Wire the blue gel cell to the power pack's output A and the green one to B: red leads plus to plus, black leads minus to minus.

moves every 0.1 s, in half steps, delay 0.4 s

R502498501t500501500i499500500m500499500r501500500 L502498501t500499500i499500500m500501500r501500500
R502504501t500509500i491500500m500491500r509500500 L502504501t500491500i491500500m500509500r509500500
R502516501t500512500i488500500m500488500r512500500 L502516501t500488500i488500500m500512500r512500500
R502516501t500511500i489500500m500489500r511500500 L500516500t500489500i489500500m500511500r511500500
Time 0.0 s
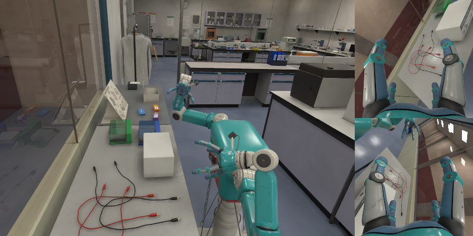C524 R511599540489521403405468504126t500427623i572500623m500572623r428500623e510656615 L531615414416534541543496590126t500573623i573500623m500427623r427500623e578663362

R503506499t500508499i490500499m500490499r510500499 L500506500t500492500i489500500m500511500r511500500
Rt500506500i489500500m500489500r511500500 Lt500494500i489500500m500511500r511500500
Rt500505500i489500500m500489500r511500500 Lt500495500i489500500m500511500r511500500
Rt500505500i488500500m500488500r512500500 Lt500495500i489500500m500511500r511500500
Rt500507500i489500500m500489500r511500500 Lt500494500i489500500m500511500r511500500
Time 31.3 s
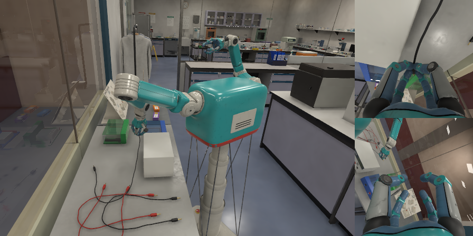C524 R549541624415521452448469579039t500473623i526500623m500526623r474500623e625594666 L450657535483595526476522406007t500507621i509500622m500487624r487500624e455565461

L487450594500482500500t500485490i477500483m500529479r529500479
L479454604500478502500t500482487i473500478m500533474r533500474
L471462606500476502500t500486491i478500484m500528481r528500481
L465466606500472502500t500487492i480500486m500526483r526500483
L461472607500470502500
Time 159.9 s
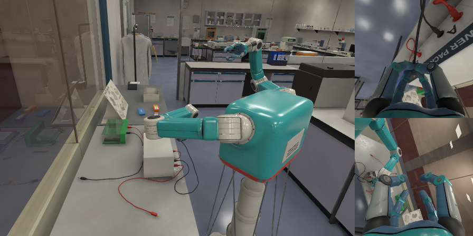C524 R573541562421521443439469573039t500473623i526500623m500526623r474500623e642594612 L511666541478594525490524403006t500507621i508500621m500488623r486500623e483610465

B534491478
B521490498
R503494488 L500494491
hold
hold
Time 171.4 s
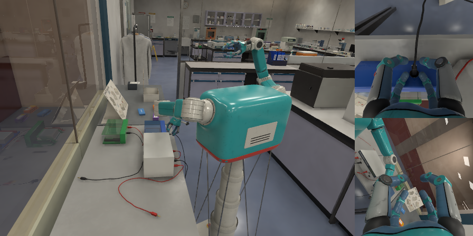C524 R575541592409521464459469586039t500473623i526500623m500526623r474500623e656594623 L496689601467594495576524440039t500526623i526500623m500474623r474500623e485618541

L481424475500502500500e455456484
L463418461500504500500
L443428445499506498500
L430442433499506498500
L422456426500506500500
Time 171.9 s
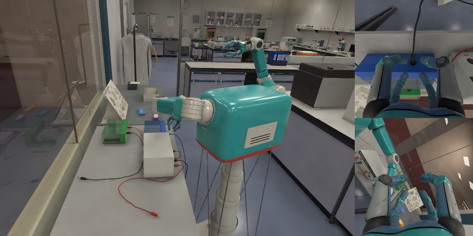C524 R575541592409521464459469586039t500473623i526500623m500526623r474500623e656594623 L497678600467594495576524440040t500527623i526500623m500473623r473500623e482613541

L421466422500508500500
L419474418497508499500e438470411
L418480419497506499500e447470407
L418484419500506500500e453470400
L417488417500506500500
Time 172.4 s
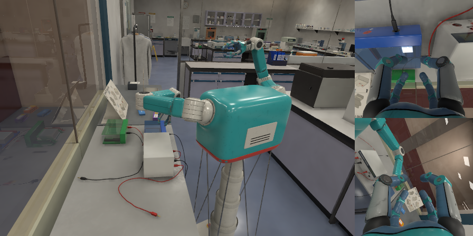C524 R575541592409521464459469586039t500473623i526500623m500526623r474500623e656594623 L480661584467594498573524436040t500527623i526500623m500473623r473500623e462603526

L419490416499506498500
L419490418499506498500
L419494418500506500500
L419496416500506500500
L419498416500506500500
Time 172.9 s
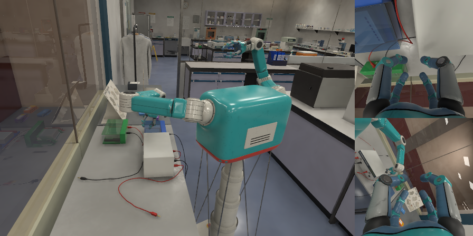C524 R575541592409521464459469586039t500473623i526500623m500526623r474500623e656594623 L457657561467595499568523431040t500527623i526500623m500473623r473500623e448595499

L419498418500506500500
L420500416500506500500
L420502416499506498500
L420506416500506500500
L420508416502506499500
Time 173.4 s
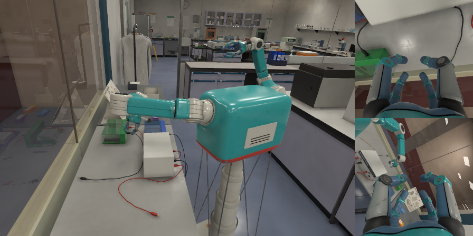C524 R575541592409521464459469586039t500473623i526500623m500526623r474500623e656594623 L434657539468595501564523427040t500527623i526500623m500473623r473500623e445587471

L422510415502506499500
L422512415500506500500
L424518414500506500500
L425526416500506500500
L428536419500506500500
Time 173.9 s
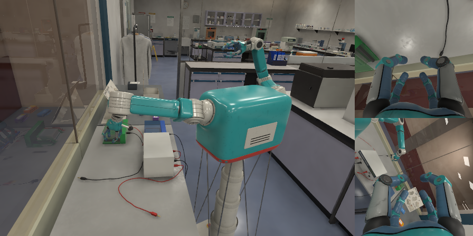C524 R575541592409521464459469586039t500473623i526500623m500526623r474500623e656594623 L412658516469595503560522423040t500527623i526500623m500473623r473500623e450580453

L432548424500506500500
L447560439500504500500
L463568457e485536521
L479560474
L490544491
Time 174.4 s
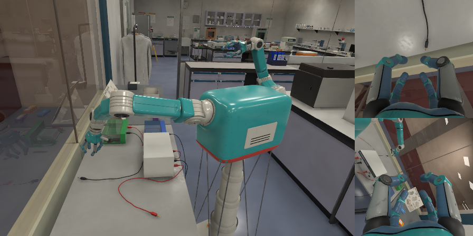C524 R575541592409521464459469586039t500473623i526500623m500526623r474500623e656594623 L392666493469595505555522420040t500527623i526500623m500474623r473500623e453578447

L500526496
hold
hold
hold
L503514497
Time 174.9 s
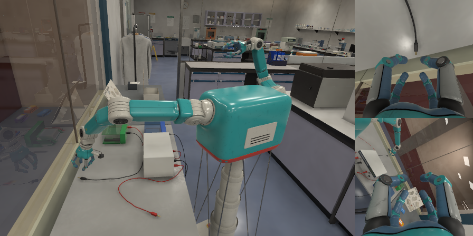C524 R575541592409521464459469586039t500473623i526500623m500526623r474500623e656594623 L385682485470595505554522419040t500527623i526500623m500474623r473500623e450587451

L507532495
L510552492500498500500
L510560492
L509556494500498500500
L505542496
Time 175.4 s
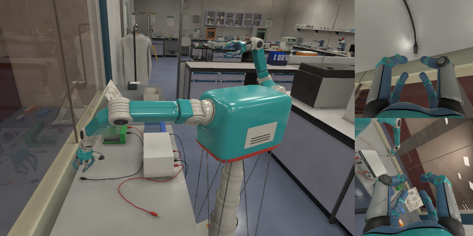C524 R575541592409521464459469586039t500473623i526500623m500526623r474500623e656594623 L385685484470595505554522419040t500527623i526500623m500474623r473500623e449588451

L503528497
L502514499
L502506499
Lt500499500i497500499m500504499r503500499
Lt500496499i492500497m500509497r509500497
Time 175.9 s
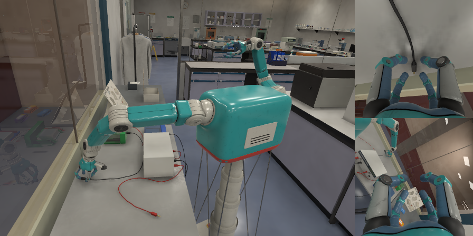C524 R575541592409521464459469586039t500473623i526500623m500526623r474500623e656594623 L387699483470595505555522420040t500527623i526500623m500474623r473500623e448597454

Lt500496499i491500497m500509497r509500497
Lt500500501i499500501m500501501r501500501
Lt500500502i501500502m500500502r500500502
L498500501i501500503r500500503
L498500501t500499502i498500501m500503501r502500501
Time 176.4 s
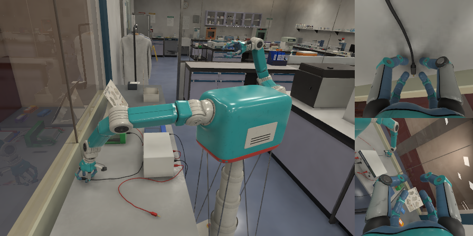C524 R575541591409521464459469586039t500473623i526500623m500526623r474500623e656594623 L387700483470595504555522420031t500523621i522500621m500478621r478500621e448598455

Lt500498502i497500501m500504501r504500501
Lt500497501i496500500m500504500r505500500
L500504500t500497501i496500500m500505500r505500500
Lt500496500i495500500m500506499r506500499
L501504502t500497501m500505500r506500500
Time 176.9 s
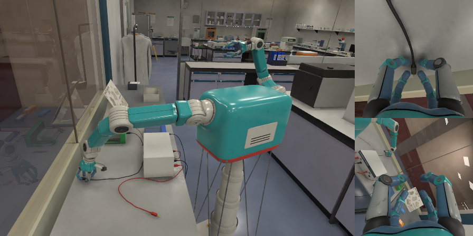C524 R575541592409521464459469586039t500473623i526500623m500526623r474500623e656594623 L387700483469595505555522420026t500520622i520500623m500480623r480500623e448599455

Lt500497501i496500501m500500499r501500500
Lt500497500i496500500
Lt500496500i495500500m500499499
Lt500496498i494500497m500508497r510500496
Lt500488493i481500488m500521489r523500487
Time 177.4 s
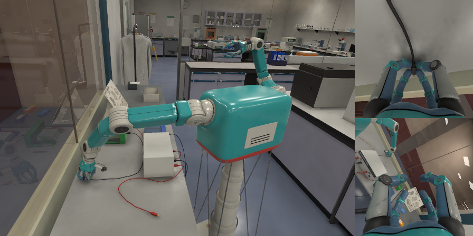C524 R575541592409521464459469586039t500473623i526500623m500526623r474500623e656594623 L386700483469595505555522420015t500513623i514500623m500485624r485500624e448599455

L500502500t500480486i471500477m500532479r534500476
L502492499t500478484i469500474m500533475r535500473
L502480499t500480486i470500476m500533476
L499466498500498500500t500484489i474500480m500530479r531500477
L500460500t500488493i479500486m500525485r526500483
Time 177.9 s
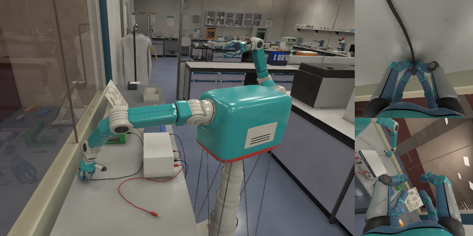C524 R575541592409521464459469586039t500473623i526500623m500526623r474500623e656594623 L387700483469595505555522420010t500510622i510500622m500486622r486500623e448599455

L502462499
L502470499
L499480498m500525484
hold
hold
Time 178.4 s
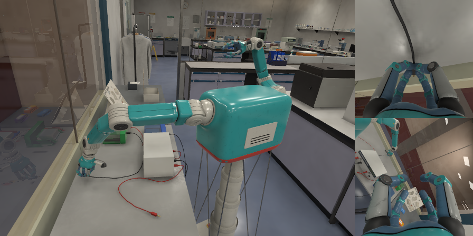C524 R575541592409521464459469586039t500473623i526500623m500526623r474500623e656594623 L387693483469595504556522420008t500507621i508500622m500486623r486500623e449595453

hold
L506488515
L512474534
L517462553
L523458568500498500500
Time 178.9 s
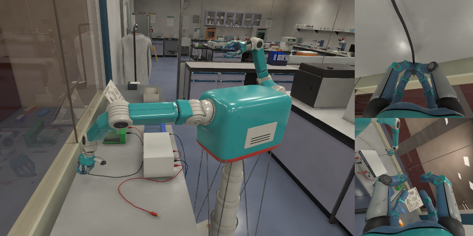C524 R575541592409521464459469586039t500473623i526500623m500526623r474500623e656594623 L387690483469595505556522420008t500507621i508500622m500486623r486500623e449592452

L528458579500496500500
L531460587
L532466595500498500500
L532470595500496500500e488504546
L533476597500496500500
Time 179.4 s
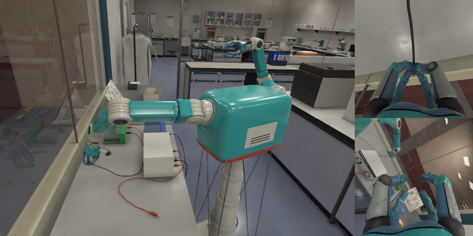C524 R575541592409521464459469586039t500473623i526500623m500526623r474500623e656594623 L391683496469595504557522421008t500507621i508500622m500486623r486500623e449589453

L535478596500496500500
L536482595500496500500
L536484595500496500500
L538488595500494500500
L541488596
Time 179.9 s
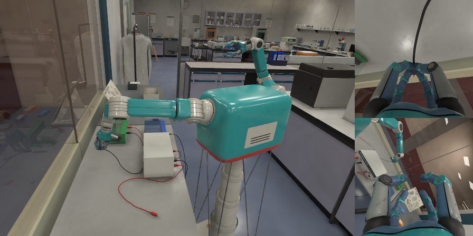C524 R575541592409521464459469586039t500473623i526500623m500526623r474500623e656594623 L399676520469595503559522422008t500507621i508500622m500486623r486500623e446589463

L545490594501496502500
L548490591501494502500
L551492587e513510579
L556494585500496500500
L562494583500494500500
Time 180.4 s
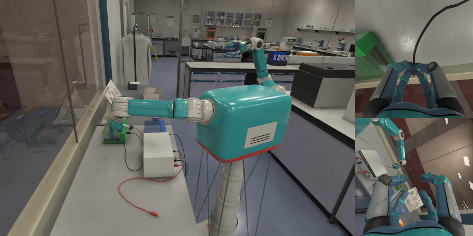C524 R575541592409521464459469586039t500473623i526500623m500526623r474500623e656594623 L410672549469595502563522425008t500507621i508500622m500486623r486500623e445595481

L566496579500494500500
L572498572500494500500
L579498567501494502500
L586500558501496502500
L590500547500496500500e533506554
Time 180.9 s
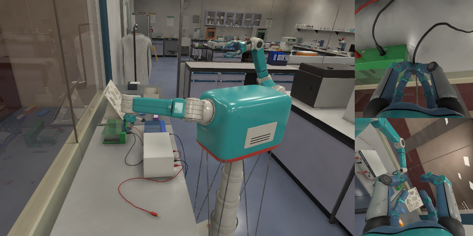C524 R575541592409521464459469586039t500473623i526500623m500526623r474500623e656594623 L425671573469595500567522429008t500508621i508500622m500486623r486500623e449599502

L597500536500494500500e532502552
L601500526500494500500e530506542
L603502514500494500500e528508536
L603500508500494500500e526502533
L604500501500496500500e529508534
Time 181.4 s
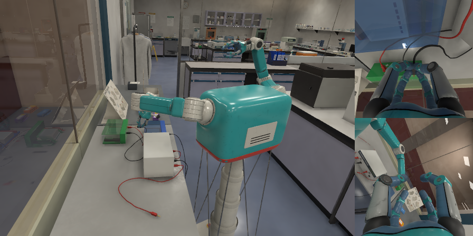C524 R575541592409521464459469586039t500473623i526500623m500526623r474500623e656594623 L448672590469595499570522432008t500508621i508500622m500486623r486500623e458602520

L604496497500496500500e527508528
L604498490500494500500e529508529
L604498484
L601492477500496500500
L597492463500496500500
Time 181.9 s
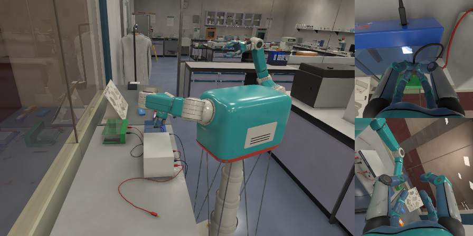C524 R575541592409521464459469586039t500473623i526500623m500526623r474500623e656594623 L476673593468595497573523436008t500508621i508500622m500486623r486500623e465603530

L583490443500496500500
L567488425500496500500
L545486419500496500500t500487491i477500483m500526482r528500481e487498488
L529486422499496498500t500488492i479500485m500525484r527500483
L518488437t500485490i476500482m500528481r529500480
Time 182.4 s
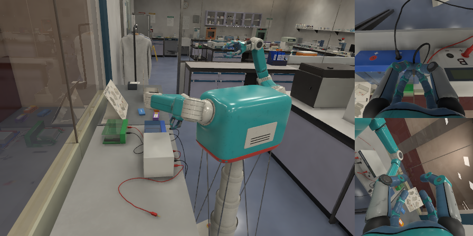C524 R575541592409521464459469586039t500473623i526500623m500526623r474500623e656594623 L501672588468595496576523439008t500508621i508500622m500486623r486500623e473605537

L511492452498498501500t500487492i478500484m500526483r528500482
L505494474t500488492i479500485m500525484r527500483
hold
hold
hold
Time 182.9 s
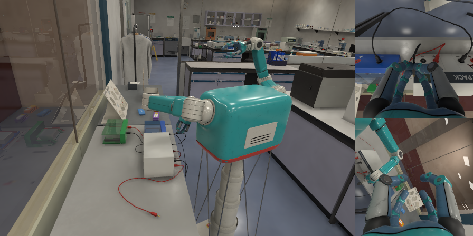C524 R575541592409521464459469586039t500473623i526500623m500526623r474500623e656594623 L513669568469595495578523441008t500507621i508500622m500486623r487500623e470606533

hold
hold
hold
L501514491
L500534485
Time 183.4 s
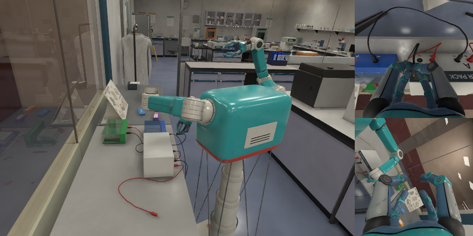C524 R575541592409521464459469586039t500473623i526500623m500526623r474500623e656594623 L513669566468595495578523442008t500508621i508500622m500486623r487500624e469606533

L499556477499500503500
L498568473
L497564477501500502500
L496550484
L495534493
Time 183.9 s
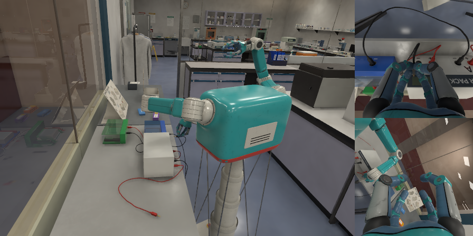C524 R575541592409521464459469586039t500473623i526500623m500526623r474500623e656594623 L513674564468595494578523441008t500508621i508500622m500486623r487500624e469608532

L497522497
L499510498
hold
L499498498
hold
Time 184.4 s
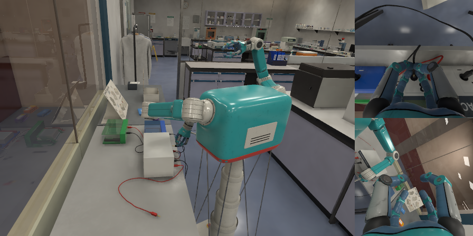C524 R575541592409521464459469586039t500473623i526500623m500526623r474500623e656594623 L512689560467594494577524442008t500508621i508500622m500486623r487500624e469618529

hold
L495496498
L490496496
L487498494500502500500
L487498494
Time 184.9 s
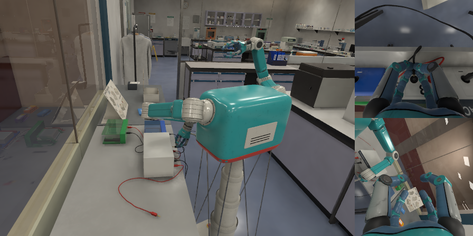C524 R575541592409521464459469586039t500473623i526500623m500526623r474500623e656594623 L512690560467594494577524441008t500508621i508500622m500486623r487500624e470619529

L490496496
L490496497
L490498497e495492498
L490498497
L492498497
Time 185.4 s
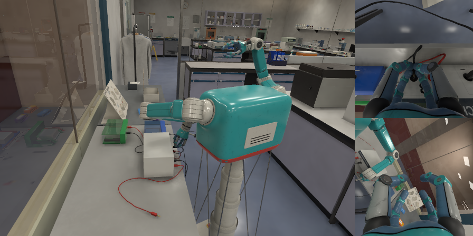C524 R575541592409521464459469586039t500473623i526500623m500526623r474500623e656594623 L509690559467594495577524441008t500508621i508500622m500486623r487500624e468618527

L492498497
hold
Lt500486491i477500484m500526482r528500481
Lt500484489i475500481m500529479r531500478
Lt500482487i472500477m500532475r533500474
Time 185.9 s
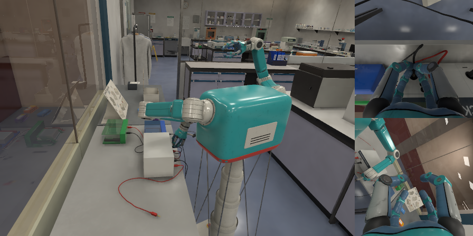C524 R575541592409521464459469586039t500473623i526500623m500526623r474500623e656594623 L506690559467594495577524441008t500508621i508500622m500486623r487500624e466616526

Lt500481486i471500476m500533474r535500473
L488498498
L479498496
L472498494
L472498494
L472498494
L479500496500498504500
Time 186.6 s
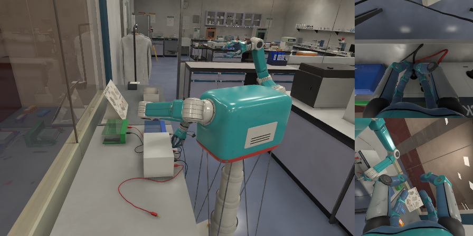C524 R575541592409521464459469586039t500473623i526500623m500526623r474500623e656594623 L506690559467594495577523440007t500507621i508500622m500487623r487500624e465616525

hold
hold
L488498496499500503500
L495498498
L499498498500500500500
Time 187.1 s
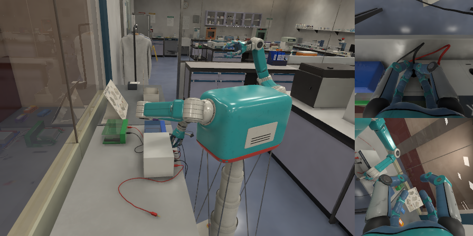C524 R576541592409520464459469586039t500473623i526500623m500526623r474500623e656594623 L503690558468595495577523440007t500507621i508500622m500487623r487500624e463615523

L504498498
hold
Lt500484489i474500480m500530478r532500477
Lt500483488i472500478m500532476r533500475
Lt500482487i471500476m500533474r535500473
Lm500532475r534500473
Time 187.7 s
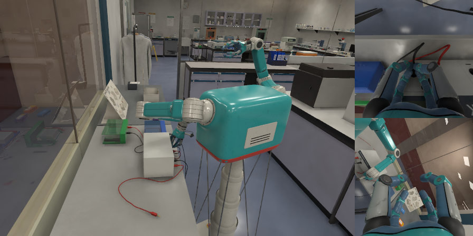C524 R575541592409521464459469586039t500473623i526500623m500526623r474500623e656594623 L503690558468595495577523440007t500507621i508500622m500486623r487500624e463615523

Lt500490492i481500485m500524483r525500482
L502498499t500506500i501500497m500504495r505500495
Lt500516502i516500501m500489500r489500499
L504496498t500519503i519500502m500486500r486500500
L508492499t500517503i520500503m500485502r485500501
L508488499t500507501i509500501m500492501r492500501
L509480501m500498500r498500500
L509470501t500499500i499500500
L507454501
